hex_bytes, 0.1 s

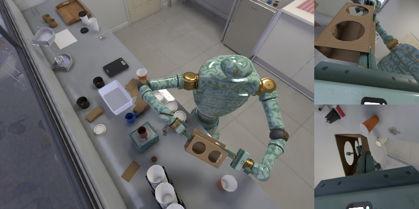R 152 902 274, 69 48 -54, -9 80 59, 1. L 323 929 222, -81 2 58, 51 -45 73, 1. Base. Camera 1199, -4 87 49, 100 5 0

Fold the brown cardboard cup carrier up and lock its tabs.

800800800800800800FFC7E780380A800800800FFF800800800
